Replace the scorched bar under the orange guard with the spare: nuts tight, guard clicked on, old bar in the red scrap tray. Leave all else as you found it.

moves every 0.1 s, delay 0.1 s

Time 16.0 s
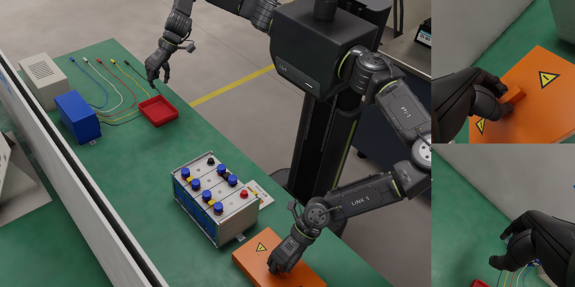C545 R455695520500600500420500439020t513516605i513562605m505536562r491534556l482533550e483649610 L544748385500600500579500561009t513470604i520448605m506448605r492465547l482465542e625662405

Lt507456467m498526483r499499500
L500500501500501500500
hold
hold
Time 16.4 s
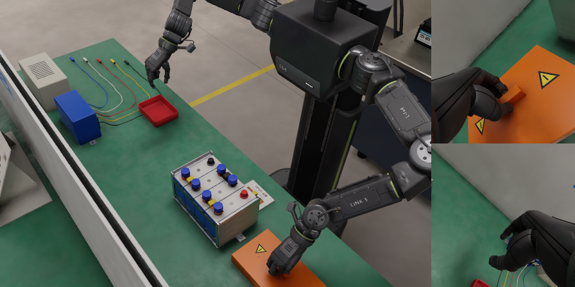C545 R455695520500600500420500439020t513516605i513562605m505536562r492534556l482533550e483649610 L544748385500600500579500561009t513470604i520448605m505448605r491464547l482465542e625663405

hold
Lt505463478i497519491m499520488
Lt501486495i499507498m500507497
L501499501t500501500i499499500m500499500
L501498501i496498500
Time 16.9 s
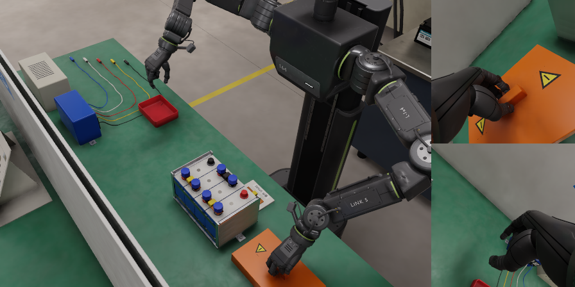C545 R454695520500600500420500439020t513516605i513562605m505536562r492534556l482533550e483649610 L544748385500600500579500561011t514472605i523448605m506448605r491464547l482465542e625662405

Lt500501499i499498500m499498500
L501496500t500501499i499498500m500498500
L500488501t500506500i500494500m500495500r500501501l500500501
L500478502500502500500t500513500i500489500m500490500l501502502
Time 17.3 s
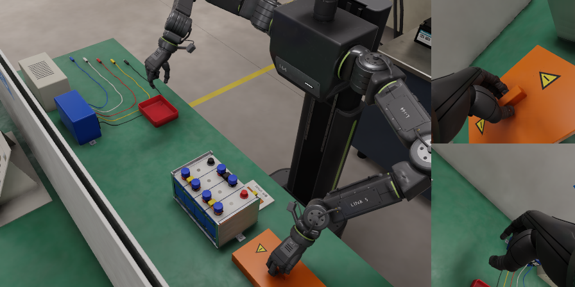C545 R454695520500600500420500439020t513516605i513562605m505536562r492534556l482533550e483649610 L544748385500600500580500561016t513474604i520445605m505445606r491464547l482465542e625662405

L497467508500517500500i500490500r500502505l500501503
L494458515500534500500t499507500i499495500m500495500r500501504l501501505e516487504
L489454523500549500500i499500500e512488503
L485453529500557500500r500500502
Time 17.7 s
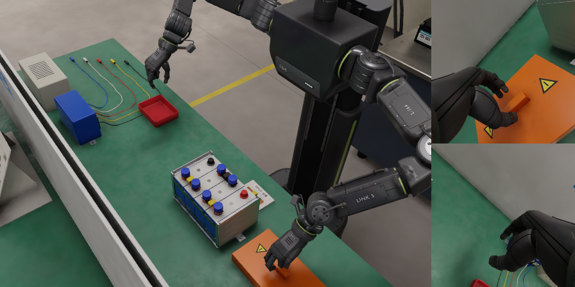C545 R454695520500600500420500439020t513516605i513562605m505536562r492534556l482533550e483648610 L543738387501600500590499543037t513485604i520435605m505436606r491466551l482467547e630658406

L481453534501561501500i500501500l500501502
L479454538501564502500r500500502l500500501
L477458543502566502500l500500501
L476463547502567502500r500500502l500500501
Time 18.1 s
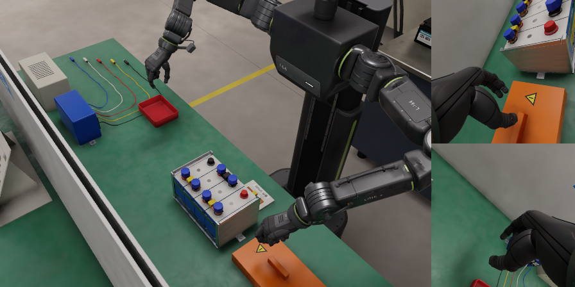C545 R455695520500600500420500439020t513516605i513562605m505536562r492534556l482533550e483648610 L537724397502600499598498480036t512485604i520436605m505436606r491466553l482467549e627656405

L475471551502566501500e450496492
L474479554502566501500e439497493
L473486555501566500500r500500501e431493497
L472492556501566500500e423495502
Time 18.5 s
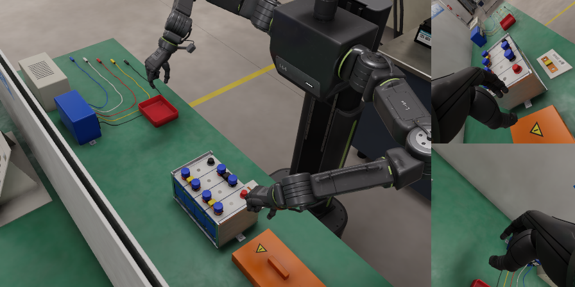C545 R455695520500600500420500439020t513516605i513562605m505536562r492534556l482533550e483648610 L530715413500600499561499421036t512485604i520436605m505436606r491466555l482467550e610655403

L472496557501565500500l501500500e419495508
L472499557501565500500e415486517
L474502554501562500500e413478526
L476504549500558500500e416467536
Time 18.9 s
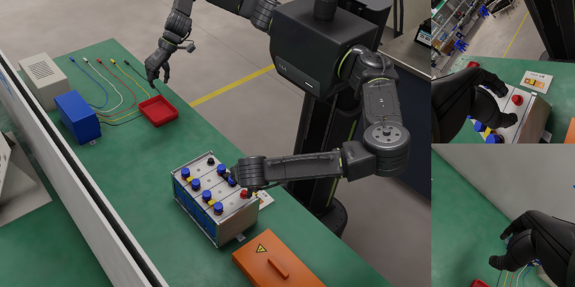C545 R454695520500600500420500439020t513516605i513562605m505536562r492534556l482533550e483648610 L521714430500600500494500400036t512485604i520436605m505436606r491466555l482467550e584651407

L481508538500548500500e427469539
L487512527500536500500e443476536
L494511515500523500500e464485526
Le481494514
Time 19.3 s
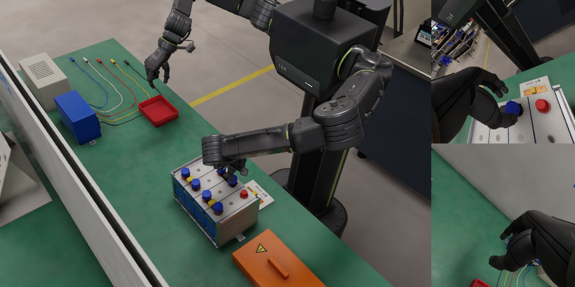C545 R454695520500600500420500439020t513516605i513562605m505536562r492534556l482533550e483648610 L514717442500600500446500416036t512485604i520436605m505436606r491466555l482467550e565642418

hold
hold
hold
hold
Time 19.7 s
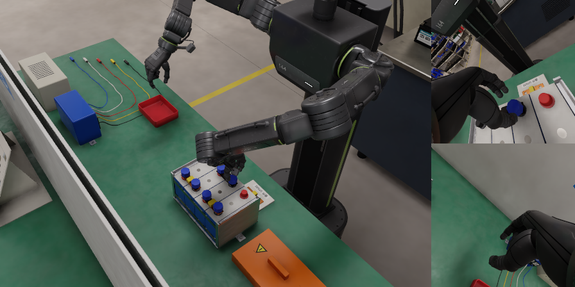C545 R454695520500600500420500439020t513516605i513562605m505536562r492534556l482533550e483648610 L514719443500600500440500420036t512485604i520436605m505436606r491466555l482467550e563642419

L500505500
L499510500
L499513500
L500513500
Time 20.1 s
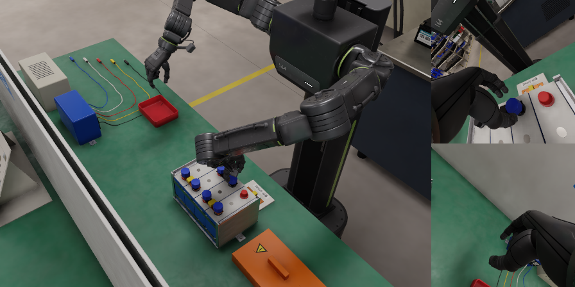C545 R454695520500600500420500439020t513516605i513562605m505536562r492534556l482533550e483648610 L514721443500600500441500420036t512485604i520436605m505436606r491466555l482467550e562644419

L501509500
hold
hold
L501500500
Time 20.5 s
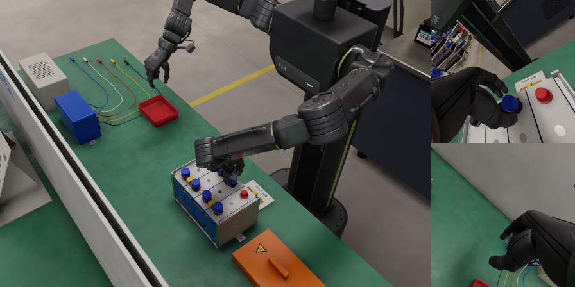C545 R454695520500600500420500439020t513516605i513562605m505536562r492534556l482533550e483648610 L513723443500600500441500420036t512485604i520436605m505436606r491466555l482467550e562645420

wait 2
Lt500497500i500502500m500503500
Lt500495500i500504500m500506500
Li500504500
Lt500496500i500504500m500506499
Lt500496500i500504500m500506499
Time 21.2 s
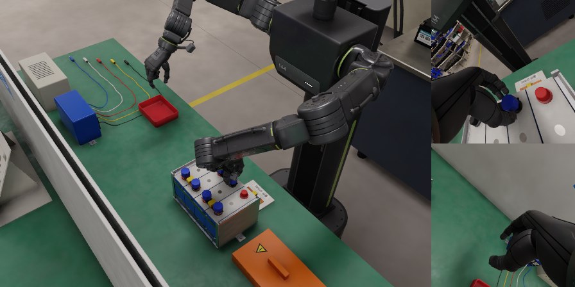C545 R454695520500600500420500439020t513516605i513562605m505536562r492534556l482533550e483648610 L513723443500600500441500420028t512481604i520440605m505442606r491466555l482467550e562645420

Lt500496500i500504500m500505500
Lt500496500i500502500m500499500
Lt500496499m500502499
Lt501488497i499505499m500506498r500500498l500500498
Lt501486496i499507498m500508497
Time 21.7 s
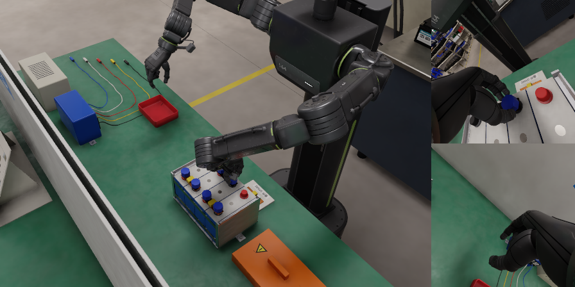C545 R454695520500600500420500439020t513516605i513562605m505536562r492534556l482533550e483648610 L513723443500600500441500420022t513478604i520442605m505444605r491466555l482467550e562645420

L502500500500496500500r500500497
L502500500500476501500t501486496i499508498m500509497l501500498e517505487
L502500500500452501500m500508497r500500498e538514473
L502500499500433501500r500500498l501499498e559521464
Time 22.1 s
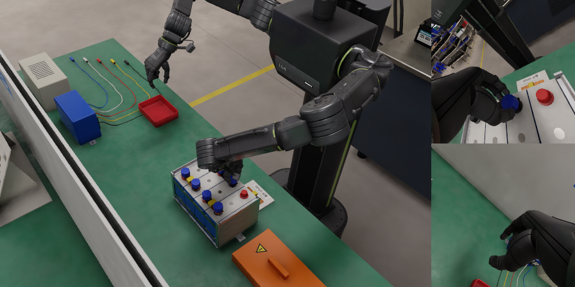C545 R454695520500600500420500439020t513516605i513562605m505536562r492534556l482533550e483648610 L513724444500600499458499409019t511477604i520444605m505447605r491466552l482467547e566646416

L502499498500424500500t503484495i499508498r500500498l500500498e565518466
L502499498501420501500t505482495i499508498m499507498r500500498l500500498
L501499499501422501500t506480494i499509498m499509497r500500498l500500498
L502498500502434502500i499510497r500499498e538483491
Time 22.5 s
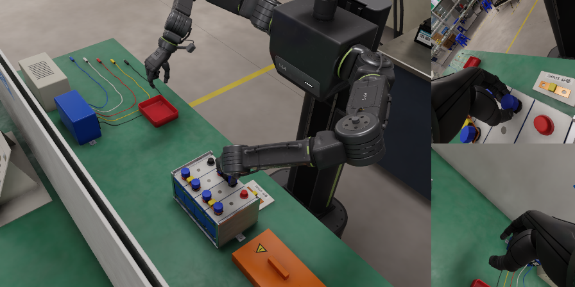C545 R454695520500600500420500439020t513516605i513562605m505536562r492534556l482533550e484648610 L513724443501600497538497408018t510476604i520444605m505446605r492466550l482467545e585649407

L502498501502449502500i498511497r500499498
L501498501502461502500t506482494l500499499
L501499502501467501500
L501499501501469501500e484456516
